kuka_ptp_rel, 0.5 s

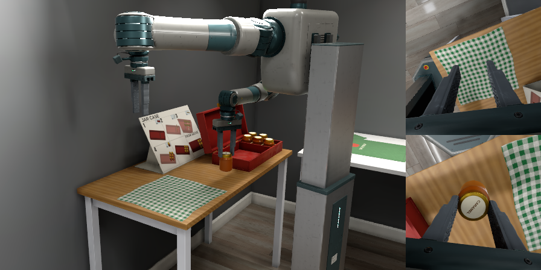R joints 51 17 -93 114 -131 92 -63, 377 7 137, 0 0 -100, 33 94 0, 51. L joints 109 82 -113 126 -91 85 -48, 428 453 396, 0 0 -100, 100 -3 0, 46. Torso joints 936. Base. Camera -737 1334 700, 67 -70 -26, -72 -69 1

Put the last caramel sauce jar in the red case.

R: PTP_REL {A1 6.20, A2 15.72, A3 5.27, A4 12.37, A5 8.51, A6 1.30, A7 -2.04}
R: GRIP(38.0)
L: PTP_REL {A1 -0.02, A2 0.20, A3 -0.02, A4 -0.12, A5 -0.02, A6 -0.04, A7 -0.30}
